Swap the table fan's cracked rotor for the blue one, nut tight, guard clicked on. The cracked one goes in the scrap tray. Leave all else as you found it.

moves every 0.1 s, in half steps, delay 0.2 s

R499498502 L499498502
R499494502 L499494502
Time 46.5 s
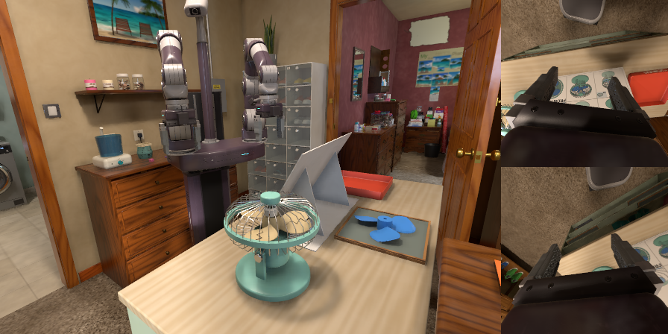C515 R437537454500600500584500555094e421444511 L512537493500600501583500555094e501446554

R499484502e500486500 L499484502e500486500
R501470503e501470498 L501472503e501470498
R501458503e500460500 L501460503e501460498
R499450502e499458504 L499450502e499458504
R499448502e499458504 L499448502e499456504
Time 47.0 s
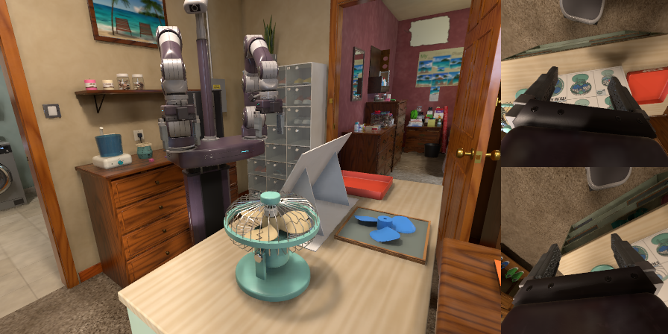C515 R437531454500600500584500555094e421439511 L512531493500600501583500555094e501440554

R499456502e500458500 L499454502e500458500
R502458501e500458500 L500456500e501456498
R502456501e500456500 L500456500e500458500
R500456500e500456500 L501458503e500458500
R499454502e500456500 L501456503e500456500
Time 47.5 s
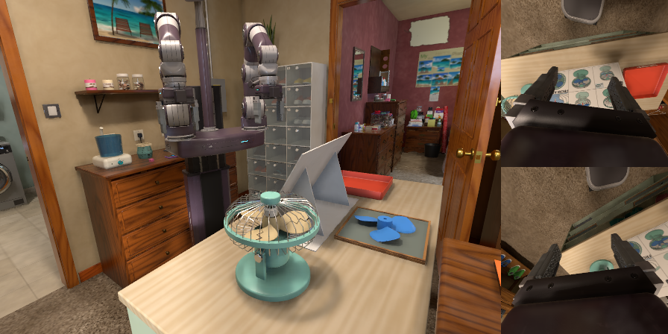C515 R437517454500600500584500555094e421427511 L512517493500600501583500555094e500428554

R499456502e500456500 L499456502e500458500
R499456502e500456500 L499456502e500456500
R499460502e501458498 L499458502e500460500
R501466503e501458496 L500466500e501460496
R501478503e502468494 L502478501e502470494
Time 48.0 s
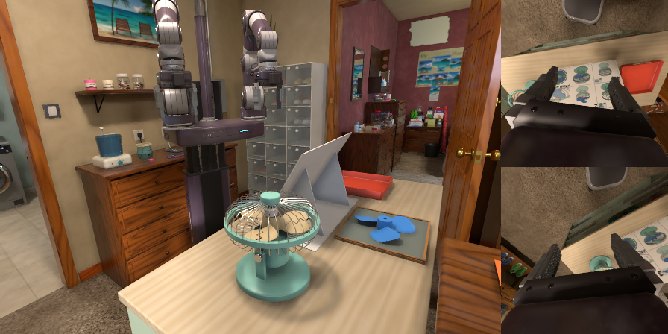C515 R437506454500600500584500555094e421415511 L512507493500600501583500555094e500417554

L501492503
hold
hold
hold
hold
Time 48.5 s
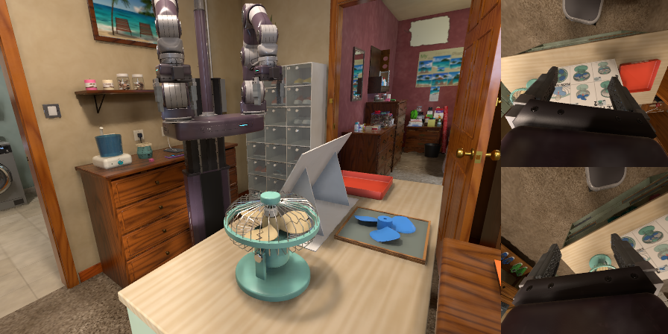C515 R437504454500600501584500555094e421411511 L512504493500600501583500555094e501413554

B501499498
B505495489
B511488476
B518481462
B523475450
B527469439
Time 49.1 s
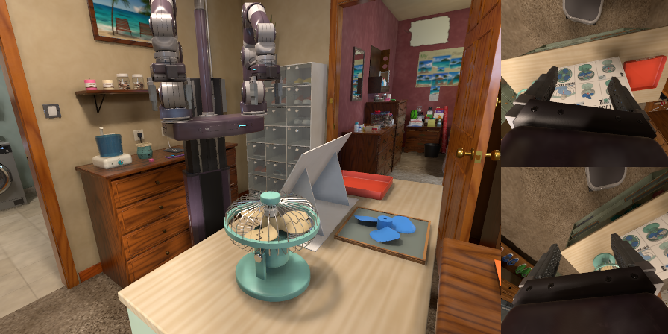C515 R427503449499600500588501547094e416411506 L505504481500600500588500548094e499413544

B530465432
B533463427
B532463427
B531464429
B529466433
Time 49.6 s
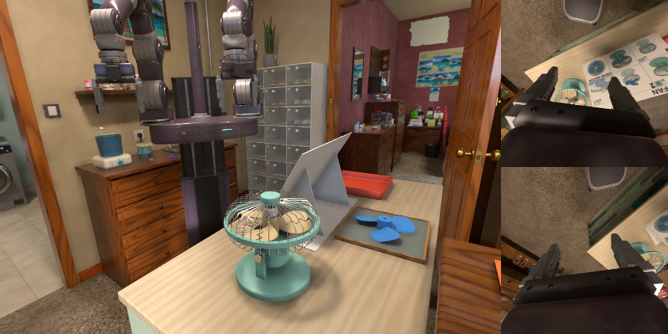C515 R394504434500600501597500525094e397411493 L478504447500600501597500526094e486413509

B526470441
B522475450
B517482463
B511489478
B504496491
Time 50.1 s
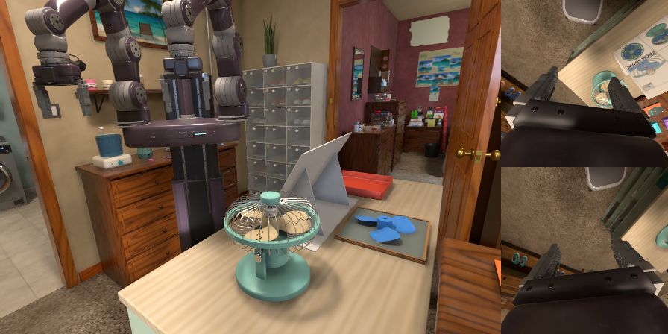C515 R363504429500600501600500505094e379411487 L448504425501600501600499506094e470413484

hold
hold
hold
hold
hold
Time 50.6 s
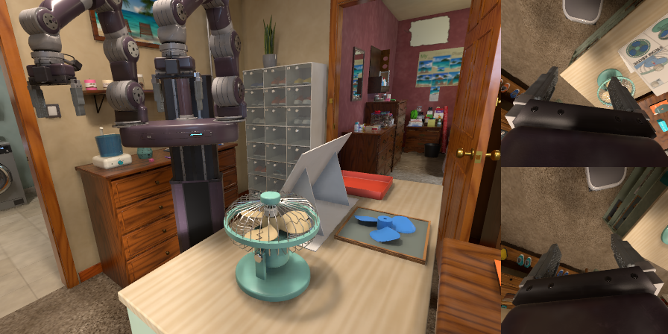C515 R363503430500600500600500503094e378411486 L447504425500600500600500504094e468413482

hold
hold
hold
R514500497499484504470 L514498503500486504500
R524504488498468506500 L525498503502470512500
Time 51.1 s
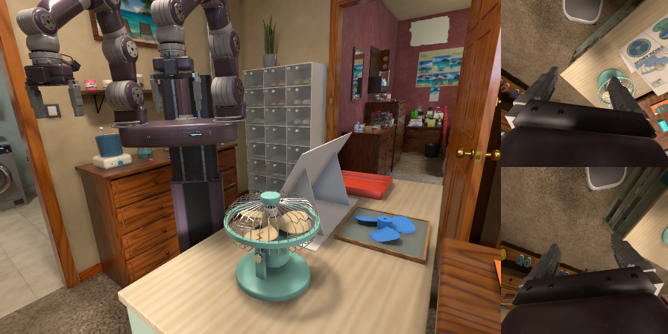C515 R362504429500600501600500503094e378411486 L447504424500600500600500504094e468413482

R527506485498462506500 L529500503503464514500
R529506486496462505500 L529500503502466512500
R529506486495464507500 L528500505502466512500
R529506486495464507500 L528500505502464512500
R530506484496462505500 L527500502500464511500
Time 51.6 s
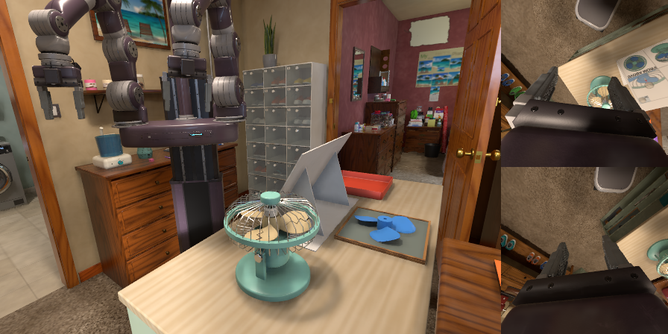C515 R369506425494600497593506535064e379411485 L454504425489599501593510534094e472412485

R531506482496462505500 L527500502500466511500
R531506482495464507500 L527500502500466511500
R533508483495462507500 L529500503500464511500e506494511
R533506483496462505500e503498493 L527500502501466509500e506490507
R534506484496462505500e507500488 L527500502501466509500e504496501
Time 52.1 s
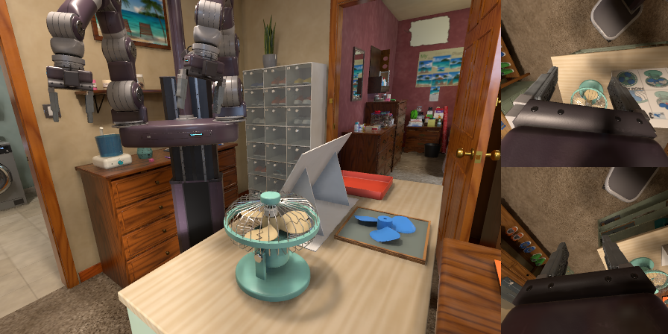C515 R377508420490599491574514565064e380412482 L461505425478598495575520563094e474412488

R534506484495464507500 L527502502500464511500
R534506484495464507500 L527500502498464510500
R536506484495464507500 L528498500498466510500
R539506483495464507500 L530500501498466510500
R539506483497462507500 L530500501498464510500
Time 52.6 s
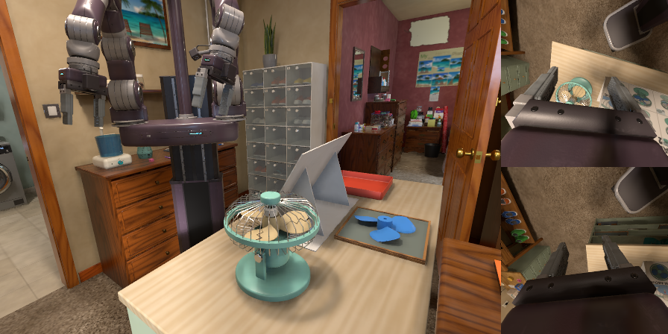C515 R387510415488598483546520586064e383412479 L469505425471595486547526584094e475411490

R541506484495462507500 L528500500499464508500
R541508484495462507500 L528500500501464509500
R541508484495464507500 L530500501498466510500
R543508483495464507500 L530500499498466510500
R545508484495464507500 L530500499498464510500
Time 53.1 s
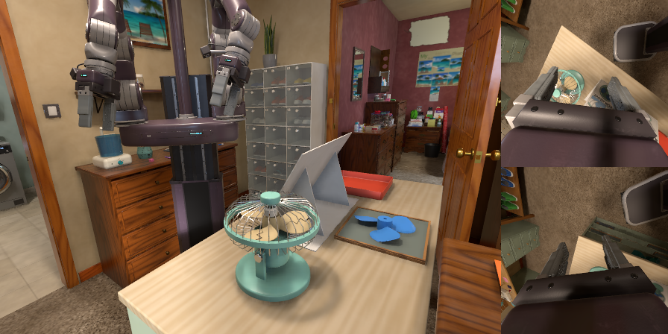C515 R398512410488596476511526596064e386413475 L477505425468592475514531594094e475411493

R546508482495462507500 L532500500499464508500
R546506482495462507500 L532500502499466508500
R548508482493464506500 L530500501498464510500
R550508483493464508500 L530500499496464509500
R552508484494464509500 L532500500497464507500
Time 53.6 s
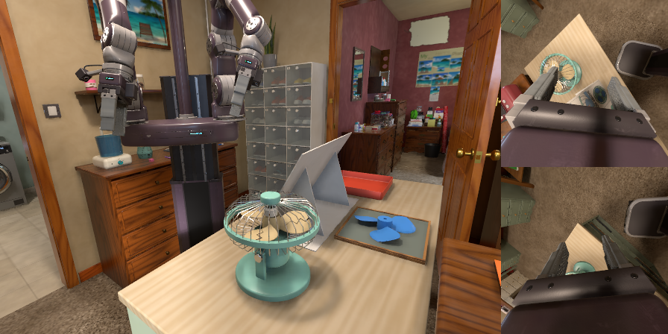C515 R411515405491594468476530592064e392415471 L486506425470588463479532592094e476411494

R552510482494464509500 L532500502499466508500
R555510481493462508500 L532500502498466510500
R555510481493464508500 L530500499496464509500
R557510482493464508500 L532500500496464509500
R559510481492464510500 L533500503498464510500
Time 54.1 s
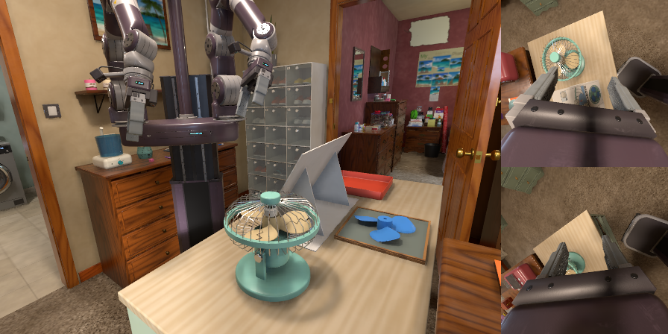C515 R426517400495592460443530577064e399419466 L495506425477584452447530579094e476411495

R561510481492464510500 L533500503498464510500
R562512479492464510500 L534500501496464509500
R565512478490464509500 L536500501496464509500
R567512477490464509500 L536498501496466509500
R569514478490464509500 L535500503498466510500
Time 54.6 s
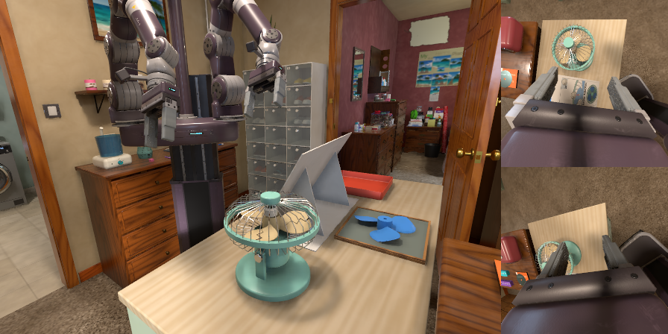C515 R446521394502588452416528547064e409424461 L506506425488581442419525552094e476412495

R571514479490464509500 L537500504498464510500
R573514477490464509500 L537500504496464509500
R576512476490464509500 L537500504496464509500
R577514475489464511500 L537500504496466511500
R579516473487466510500 L538500502496466511500
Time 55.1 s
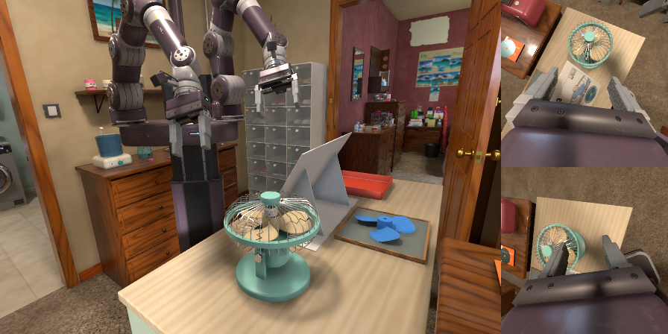C515 R464525388509585448404522518064e420433456 L516507426498579438405518525094e478412494

R584518473487466510500 L540500503498464510500
R588518473487466510500 L539498505498464510500
R588520473487466510500 L539498505496464509500
R588520473486466509500 L539500505496464511500
R583522475486470509500 L536502506496466511500
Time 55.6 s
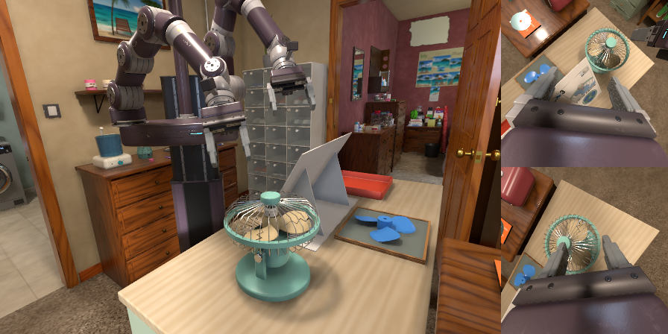C515 R488531381517581444402510485064e432448451 L527507426511577437401507491094e481413492

R572522477488474508500 L534502507496470509500
R554522483491478505500 L520500504498482506500
R537518489493486502500 L506498502
R517510494496492500500
R503500499
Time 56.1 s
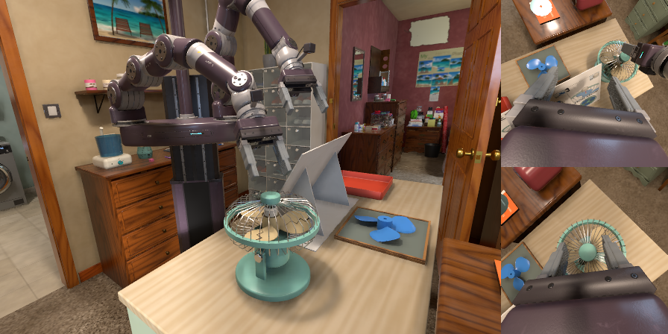C515 R506538375524577441407500463064e441465448 L535508427518577438404499471094e483413491

hold
L497498503
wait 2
L497496503
R495496502 L494496504
hold
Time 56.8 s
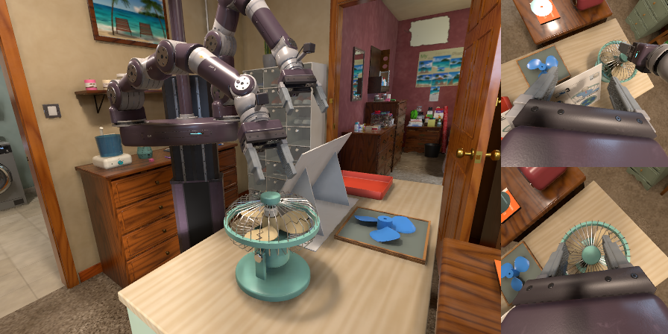C515 R506538375525577441408500461064e441466447 L534508427519577439404500471094e483413491

hold
hold
hold
R490512504
R484528507
R488538504
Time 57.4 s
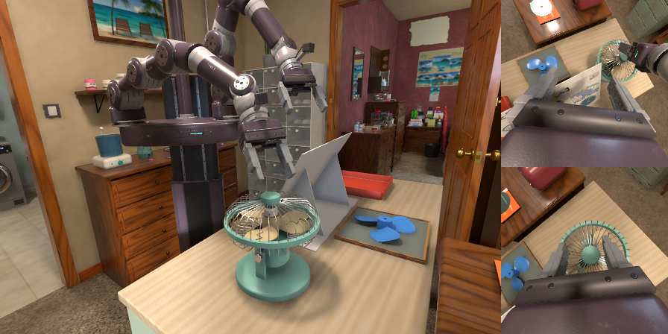C515 R506538375525577441408500462064e441466447 L534508427519577439404500471094e483413491

R495536502
R497532503
R499524504
hold
R497502503
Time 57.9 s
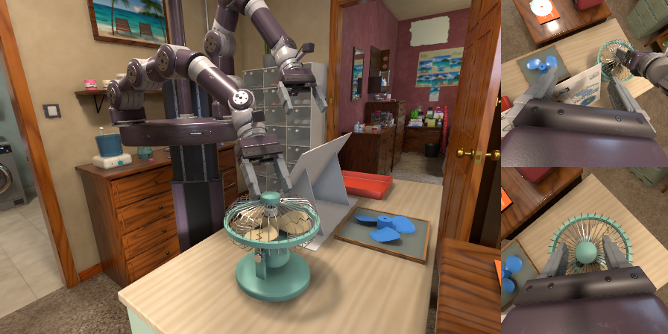C515 R504548375525577441408500462064e442471447 L534508427519577439404500471094e483413491

hold
hold
R497500501500500500460
R497498501500500500460
R499500504500500500460
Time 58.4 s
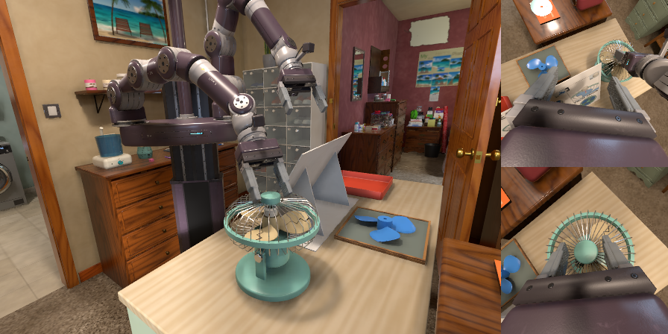C515 R504549375525577441408500462061e442471446 L534508427519577438404500471094e483413491

R499500504500500500490
R499500504500500500490
R499500504500500500490
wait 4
R499496504
R499490504
R499484504
R499476504 L497496503
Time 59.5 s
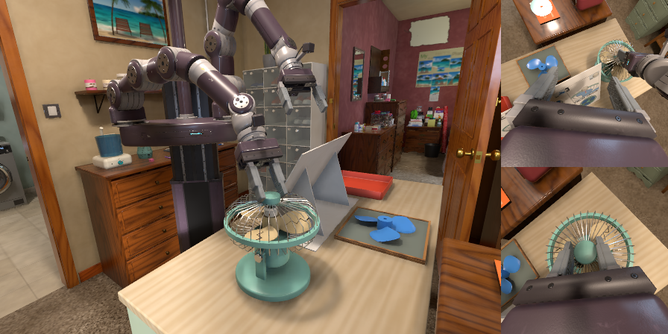C515 R504549375525577441408500461042e441471447 L534508427519577439404500471094e483413491

R498462506
R497458503
R497452501
R496450500
R497458501
